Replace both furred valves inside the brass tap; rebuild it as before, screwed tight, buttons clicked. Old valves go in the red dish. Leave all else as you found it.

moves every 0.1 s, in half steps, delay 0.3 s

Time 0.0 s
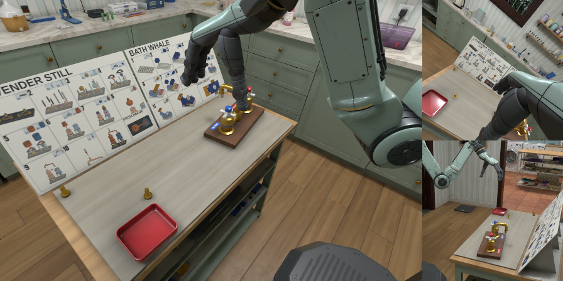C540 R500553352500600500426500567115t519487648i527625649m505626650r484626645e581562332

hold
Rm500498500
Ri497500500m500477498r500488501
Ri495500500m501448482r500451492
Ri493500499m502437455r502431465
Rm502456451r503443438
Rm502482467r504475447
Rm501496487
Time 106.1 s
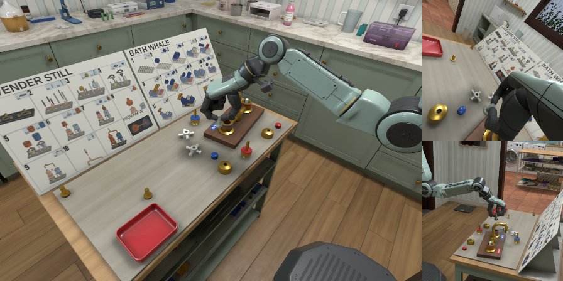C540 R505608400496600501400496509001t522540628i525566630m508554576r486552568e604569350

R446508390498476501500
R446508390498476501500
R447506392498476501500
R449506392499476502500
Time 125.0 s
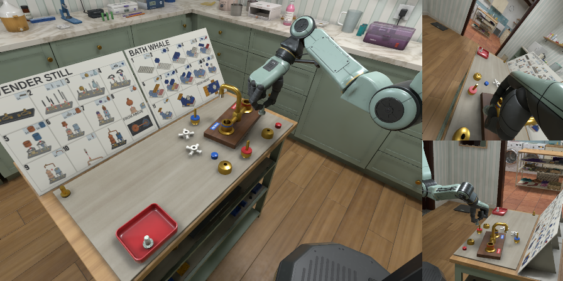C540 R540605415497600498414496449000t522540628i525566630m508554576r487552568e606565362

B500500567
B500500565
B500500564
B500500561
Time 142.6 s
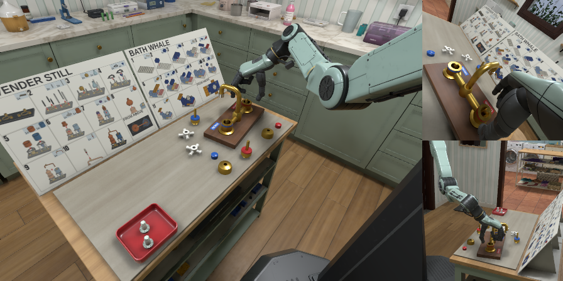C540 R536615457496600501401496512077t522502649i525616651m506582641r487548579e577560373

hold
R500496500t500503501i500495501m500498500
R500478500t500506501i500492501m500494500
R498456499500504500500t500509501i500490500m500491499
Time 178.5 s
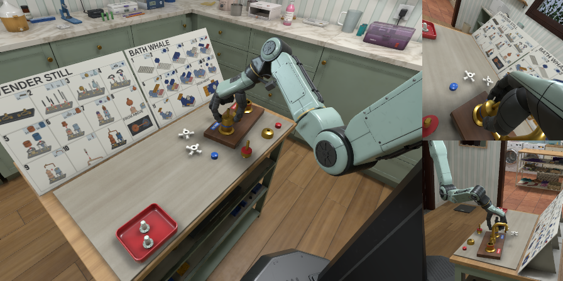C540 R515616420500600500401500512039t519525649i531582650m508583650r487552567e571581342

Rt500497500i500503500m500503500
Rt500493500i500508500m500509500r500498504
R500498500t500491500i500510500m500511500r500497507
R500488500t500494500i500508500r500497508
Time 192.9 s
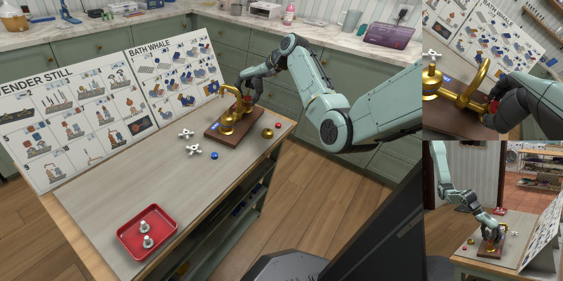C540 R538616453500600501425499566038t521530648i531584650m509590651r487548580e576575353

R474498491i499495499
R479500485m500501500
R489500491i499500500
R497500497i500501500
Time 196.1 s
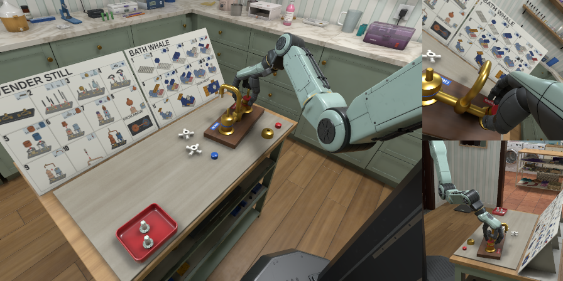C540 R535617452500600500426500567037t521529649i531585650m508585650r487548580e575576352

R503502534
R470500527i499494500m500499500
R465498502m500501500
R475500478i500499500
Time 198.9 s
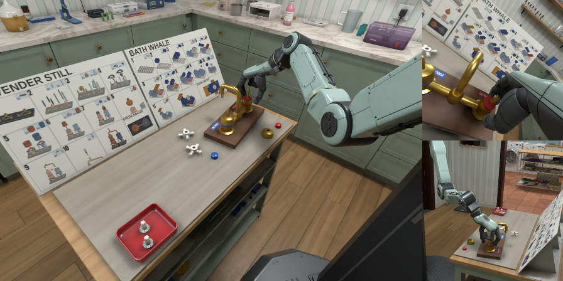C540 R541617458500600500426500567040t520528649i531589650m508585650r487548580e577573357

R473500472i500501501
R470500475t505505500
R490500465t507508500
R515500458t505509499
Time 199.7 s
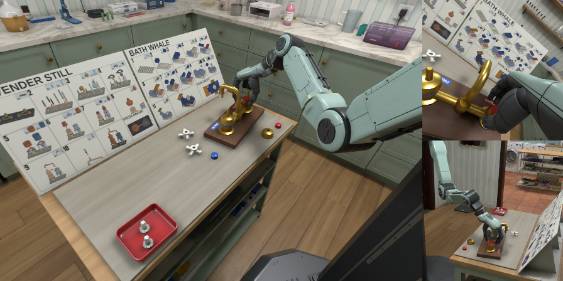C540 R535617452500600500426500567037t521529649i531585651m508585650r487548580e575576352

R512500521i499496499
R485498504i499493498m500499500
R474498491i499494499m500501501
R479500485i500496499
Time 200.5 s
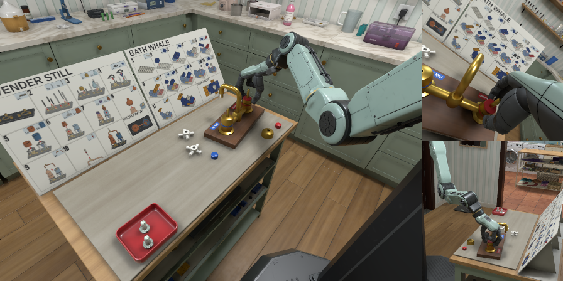C540 R538617457500600500426500567037t520528648i530583649m508584650r487548580e576574356

R500500500500496500500t500501500i500498500m500499500
R500498500500472500500t500504500i500495500m500495500
R500496500500452500500i500495500
R501496502501466502500t500504500i500495500m500495500
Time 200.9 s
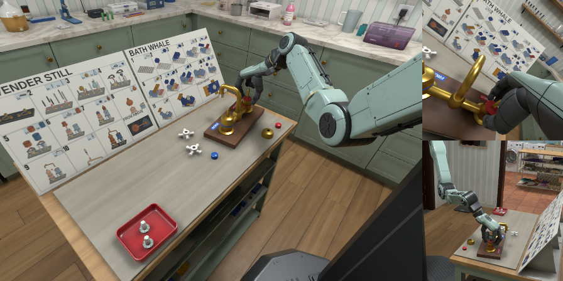C540 R538617456500600500426500567037t520528648i531584650m508584650r487548580e576574356

R501498502500488500500i500498499m500499499
R500498500500498500500t500513497i499494498m500496498r500500497
Rt501521494i499490497m499492497r500500496
Rt502523493i499489497m499491497
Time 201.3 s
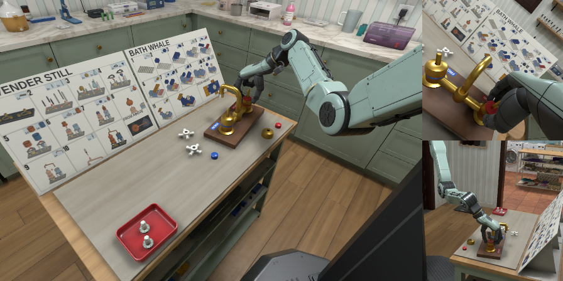C540 R537617456500600500412500548031t520530649i531580650m508580650r487548580e577570361

Rt502523494i498488497m500490497r500500496
Rm500490497
R498498501500502500500r500500497
R501500502500514500500r500501497
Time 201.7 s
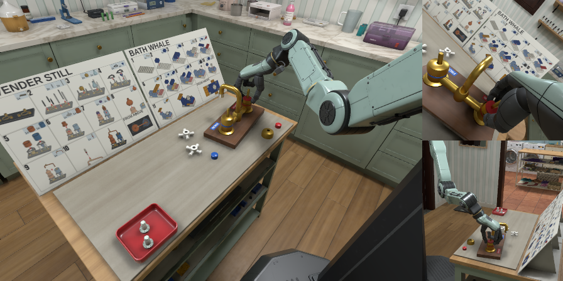C540 R538617456500600500412500547028t520532648i531579650m508579649r487548576e577570362

R501500502500528500500
R500500500500538500500r500501497
R501502502500548500500
R501502502499556498500t504523493r500501497
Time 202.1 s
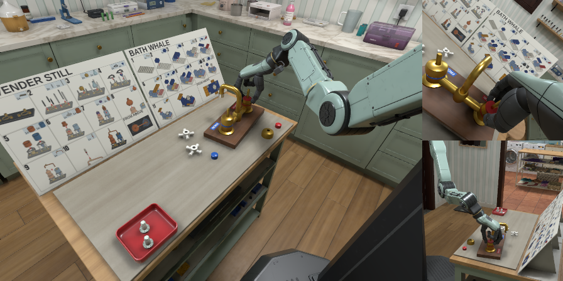C540 R537617456500600500414500550028t519531649i531578650m508579649r487549572e577571361

R501502502501560498500
R501502502502564499500
R502500501500564500500t508524493i498491497r500501499
R504500501499564498500
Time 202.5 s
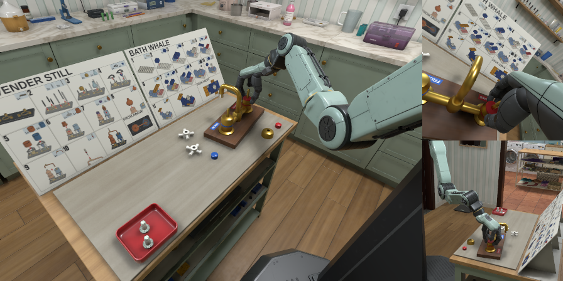C540 R537617456500600499436500577028t517531648i531578650m508579650r487550569e575575353

R502500501499560498500t511523494i498490497m499489496
R500500500502538499500
hold
Rt513523494
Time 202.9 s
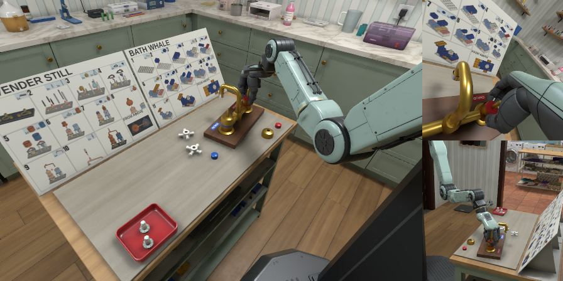C540 R537617456500600499478500598027t514532648i531578650m508579650r486551567e571578347

hold
Rt511517496i498492498m500492497
R500498500499494498500t504506499i499497499m500497499
R502496499500488500500t500499500i500501500m500501500
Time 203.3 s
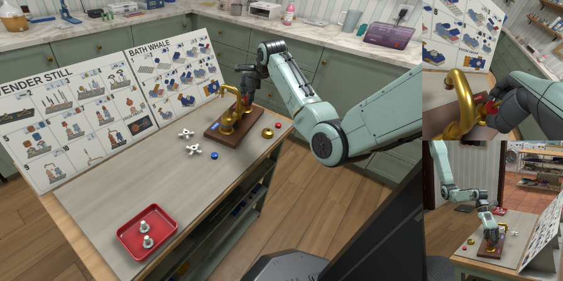C540 R537617456500600501494499600027t514532648i531577650m508579650r486551567e570578346

R502496501498486501500
R500498500498488501500m500501500
R500498500500494500500t499500500i500501500m500501500
Rt500498500i500503500m500503500
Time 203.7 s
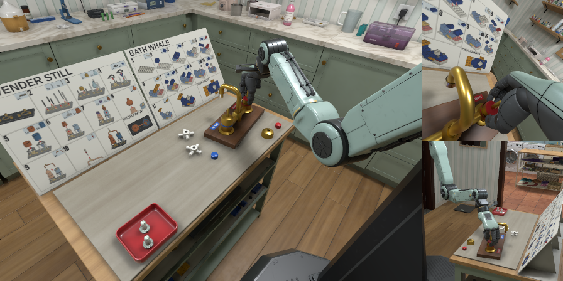C540 R537617456500600501488499599029t514531648i532579650m508580650r486551567e570579346

R500488500t501494500i499508500m500506500r500499504
R499476498t504490500i499510500m500509500r500499506
R499458498t504490500i499511500m500511500r500499506
R500440500t503491500i500510500m500511500r500499506
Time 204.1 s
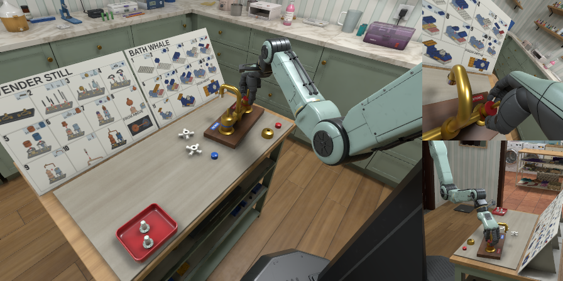C540 R537617456500600500483500599033t514529648i532581650m508582650r487551567e571578347

R501434498t502493500i500508500m500508500r500499506
R506440490t501496500r500499505
R515458471500504500500r500499503
R526478451500506500500
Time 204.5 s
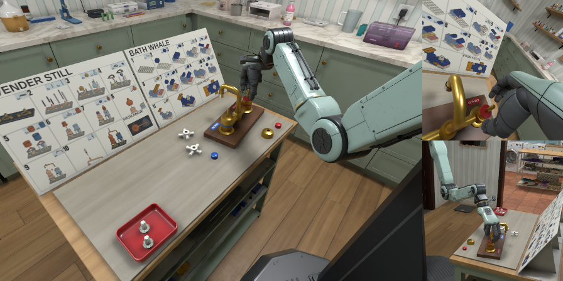C540 R537607456500600500483500599058t518518648i531594650m508594650r487550575e570577349

R538502427498510499500
R545520410498514499500
R549536403498516501500
R548546405498516501500
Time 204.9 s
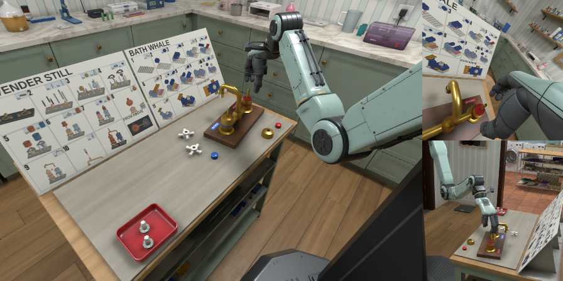C540 R541598450500600501485499599066t519514648i531598650m508598650r487548580e571579346

R538560423498514499500
R527570442498512499500
R515564467500508500500
R508550485500504500500
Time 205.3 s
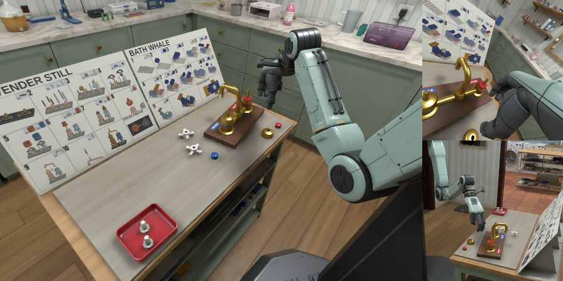C540 R551604430499600501497499600066t519514648i531599650m508598650r487548580e577587326

R503526497
R500508500
hold
hold
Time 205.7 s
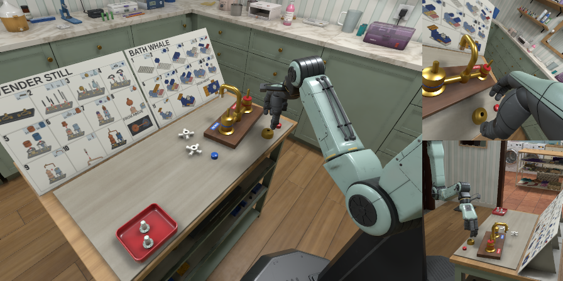C540 R555617422500600500503500600066t519514648i531599650m508598650r487548580e581589313

R500522500t501503500i500498500m500498500
R500544500t501506500i500495500m500495500
R499552498i500495500m500495500
R500548500t500505500i500495500m500495500
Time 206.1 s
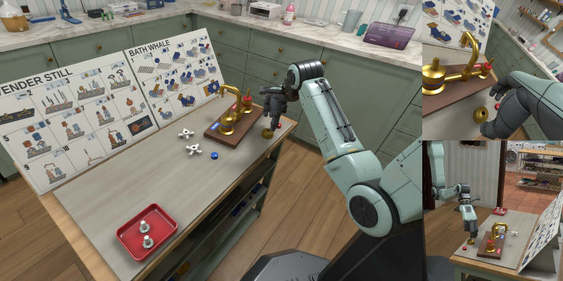C540 R555619422500600500503500600066t519514648i531599650m508598650r487548580e581589313

R502538499i500495500m500495500
R501526498t500503500i500495500m500495500
R499512498t500503500i500495500m500495500
Rt500503500i500495500m500495500
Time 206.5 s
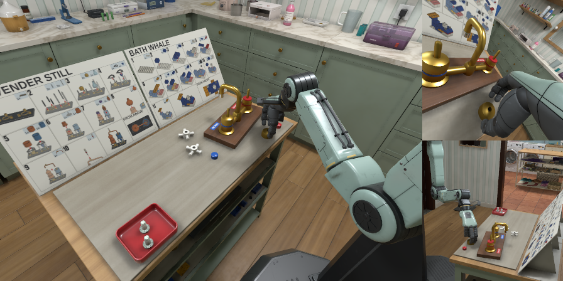C540 R555629422500600500503500600055t520519648i531593650m508593650r487548580e581589311

Rt500504500i500495500m500495500
Ri500495500m500495500
Rt500504500i500495500m500495500
Rt500502500i500499500m500499500
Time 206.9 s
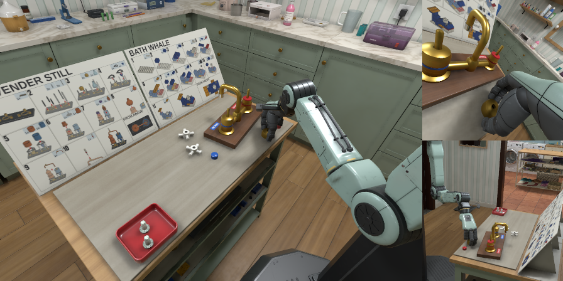C540 R555632422500600500503500600044t520523648i531587650m508586650r487548580e582589310

Rt500508499i499497499m500497499r500500498
Rt501515497i499495498m500495497r500500496
Rt501516497i499493498m500493497
Rt501516497i499492498m500492497r500500496
Rm500492498r500500497
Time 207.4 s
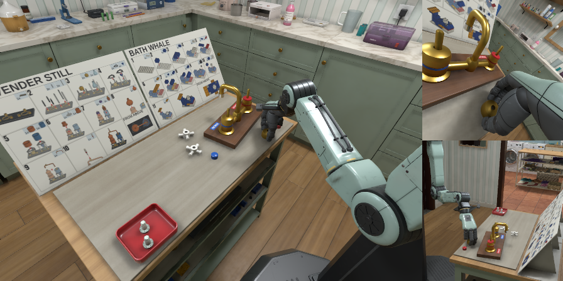C540 R555632422500600500503500600040t520524649i531583650m508583650r487548579e582590310

R500496500r500500497
R500482500r500501497
R501464502
R499442502r500501497
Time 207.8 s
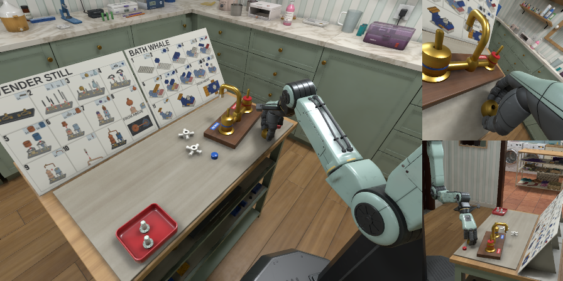C540 R555632422500600500503500600038t520526648i530583650m508583649r487548574e582590310

R496420507
R490404517r500501497
R485398529
R478412546
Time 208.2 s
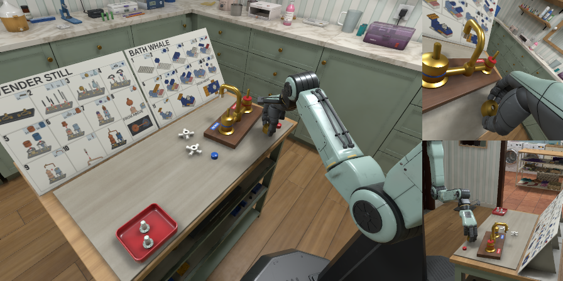C540 R555625422500600500503500600038t520526648i530583650m508583650r487550571e581589311

R468434563r500501499
R458462580
R453484592
R455498590
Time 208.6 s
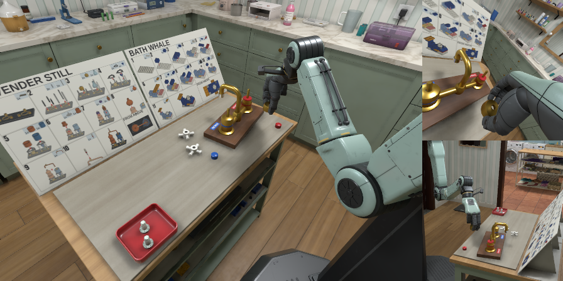C540 R552604428500600501503499600038t520526648i530583650m508583650r487551568e577587325

R460502580
R471506558
R482508538
R490506517
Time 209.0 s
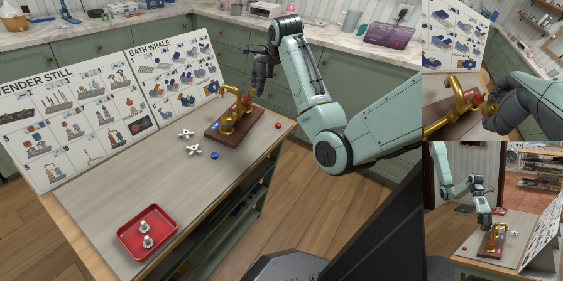C540 R542599447500600499503501600038t520526648i530583650m508583650r487551567e570580344

hold
hold
R502500499
hold
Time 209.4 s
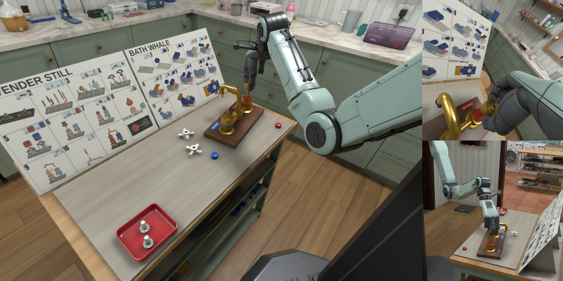C540 R537601457500600499503501600038t520526648i530583650m508583650r487551567e567575351

hold
R500510500
R500520500
R500532500
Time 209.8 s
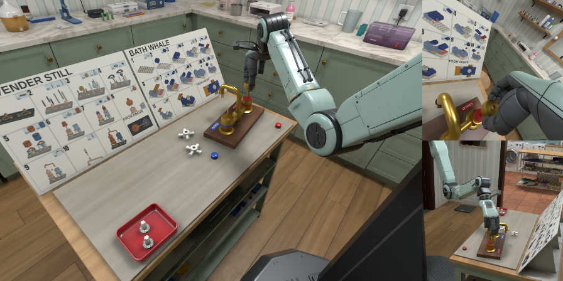C540 R537601457500600500503500600038t520526648i530583650m508583650r487551567e567576351

R500538500
R500544500
R500544500
R501538498
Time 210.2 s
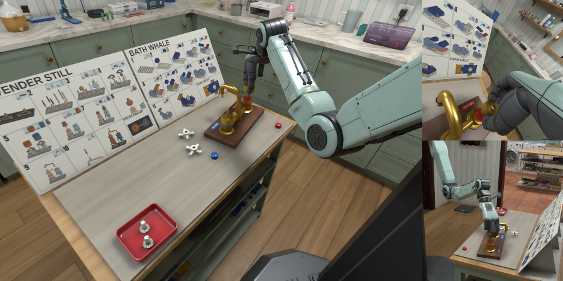C540 R537605457500600500503500600038t520526648i530583650m508583650r487551567e567576350

R501528498
R500514500
hold
hold
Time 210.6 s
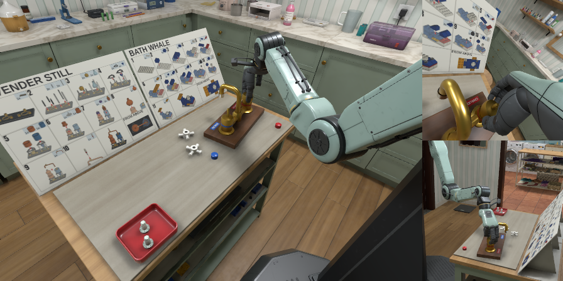C540 R538614457500600500503500600038t520526648i530582650m508583650r487551567e568578347

hold
hold
R500500500t500512498i500495499m500494498
R500502500t500504500i500498500m500498500
Rt500499500i500501500m500501500
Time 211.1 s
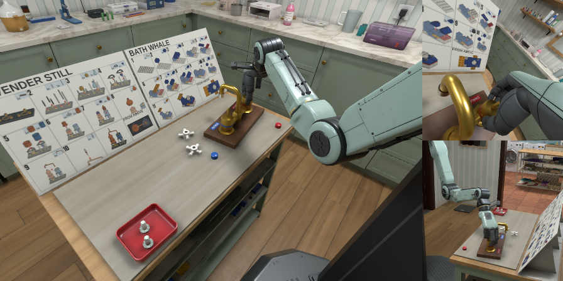C540 R538616457500600500503500600038t520526648i530582650m508583650r487551567e568578347

hold
Ri500501500m500501500
Rt500499500i500501500m500501500
Rt500497500i500503500m500503500
Rt500493500i500508500m500509500r500499504
R500490500i500508500r500498506
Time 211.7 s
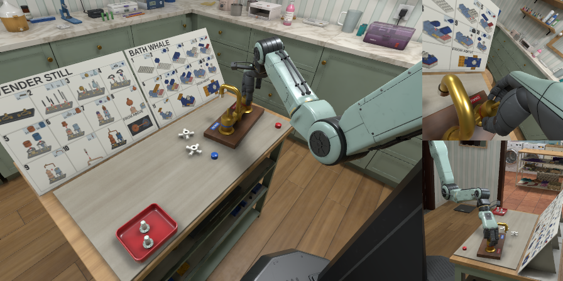C540 R538616457500600500503500600042t520524649i531584650m508584650r487551567e568578347

R500478500t500498500r500499506
R500464500r500499507
R499462498i500501500r500499506
R499474498r500499505
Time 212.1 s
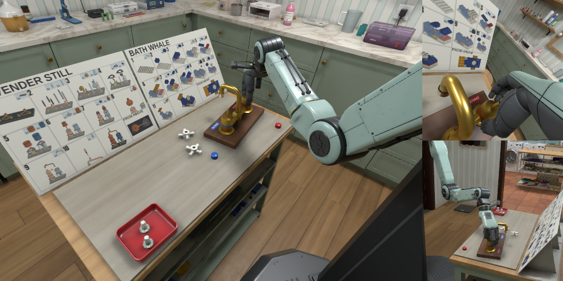C540 R537615457500600500503500600056t520518649i531592650m508593650r487550572e568578347

hold
hold
hold
Rt500499500i500502500m500499499
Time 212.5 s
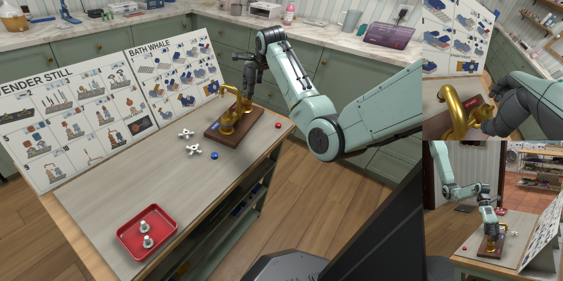C540 R537609456500600500503500600056t520518649i531593650m508594650r487549579e568577348

Rt500493501i498510502m499488494
Rt500482502i494520502m498470476
Rt500474500i491525499m499463454
Rt500477497i493519496m500477456
Rt500487497i495510497m501491472
Rm501499487
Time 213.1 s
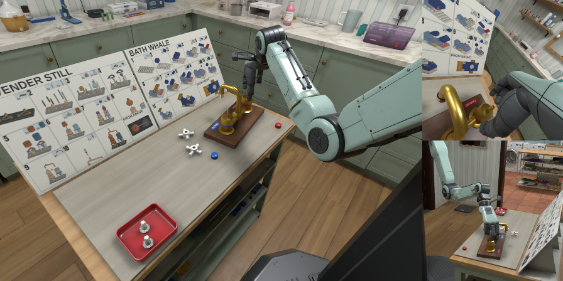C540 R537609456500600500503500600063t519510650i528606652m507577640r487548580e568577348

Rm501499493
hold
hold
Rm500500499
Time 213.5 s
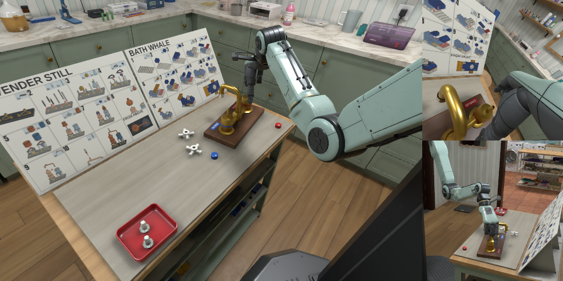C540 R537609456500600500503500600082t519488647i520623649m507553594r487548580e568577348

hold
R500492500t500507501i499497501
R498470499500502500500t500511501i499494501
R490448494500506500500t500512501i500491501
R474432482500508500500t500511500i500490500
R456430469501510498500t500510500i500490500
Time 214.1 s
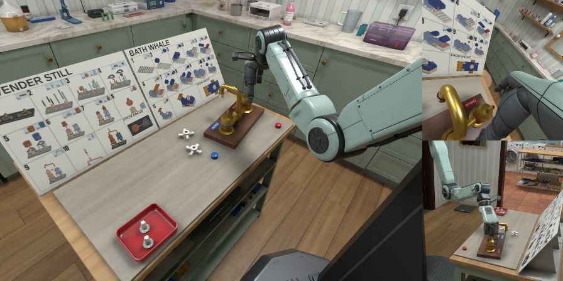C540 R537608456500600500503500600080t519489648i520623649m508553590r487548580e568577348

R430450451501514498500t500511500i500491500
R409472436500516500500t500511500i500490500
R397488431500518500500t500511500i500490500
R395498430502520499500t500510500i500490500
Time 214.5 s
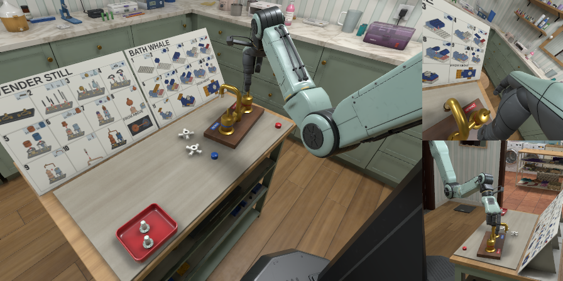C540 R532595453500600501509499600058t520505649i519610650m508553590r487548580e564575350

R394500428502520499500t500503500i500495500
R396502427499520498500t500502500i500495500
R399506431499518498500t500499500i500499500
R407520437502518499500t500504500i500494500m500500499r500500499
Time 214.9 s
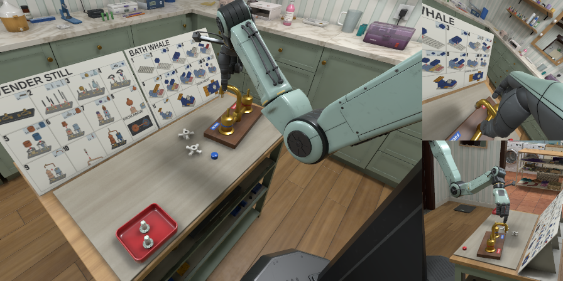C540 R511591438500600503523497597038t519518649i520597650m508553590r487548580e553575345

R423546447502516499500t500501500i500498500m500499500r500500501
R442574458500514500500t500502500i500498500m500499500r500500501
R461594474500512500500m500500501
R479596485501510502500
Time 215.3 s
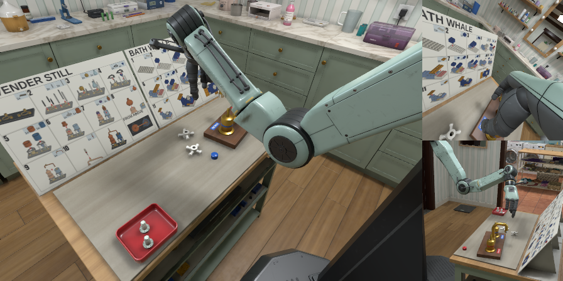C540 R489593423502600504537496593034t519520649i520592650m508553589r487548579e540572339

R492578494501508502500
R498552499
R499522498
hold
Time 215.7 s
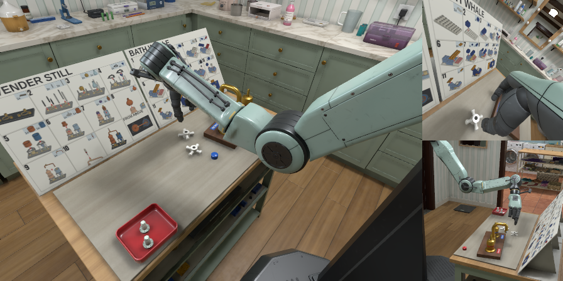C540 R479612417503600504546495588031t519521649i520591650m508552590r487548580e536571336

R500498500
hold
R501506502t500502500i500497500
R501524502t500505500i500495500
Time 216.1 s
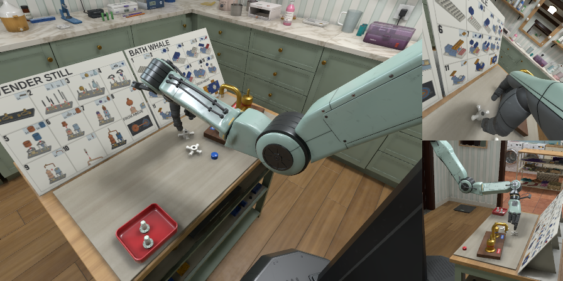C540 R479619416502600505548495588031t519522649i520591650m508552590r487548580e536572335

R500540500500498500500i500494500
R500544500t500504500i500494500
R502540499500498500500t500504500i500494500
R502532499t500504500i501494500
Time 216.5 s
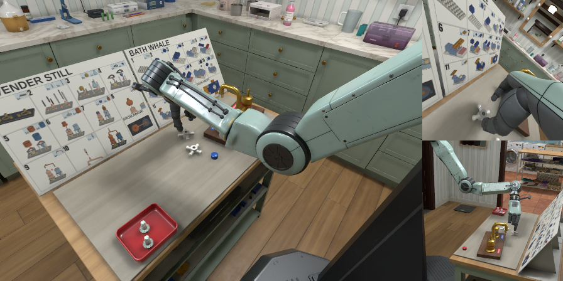C540 R479621417502600504548495588028t519524649i520588650m508552590r487548580e536572335

R500522500t500504500i501494500
R500510500t500504500i501494500
Rt500505500i500494500
Rt500505500i500494500
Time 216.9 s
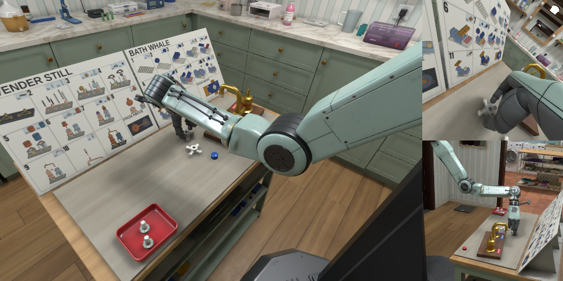C540 R479630417503600504546495588019t520529649i520581650m508552590r487548580e537572335

Rt500505500i501494500
Rt500503499i501496499m500500499r500500499
Rt500508498i501492497m500500497r500500497
Rt501513496i502488495m500499496r500500496
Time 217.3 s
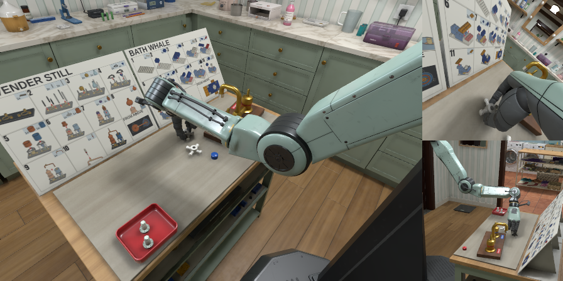C540 R479631417502600504547495588011t520533649i521574651m508552590r487548580e537572335

Ri502489496m500500496r500500496
Rt501508498i501493498m500500496r500500496
Rt500505499i500495499m500500496r500500497
Rt501505499m500500496r500500497
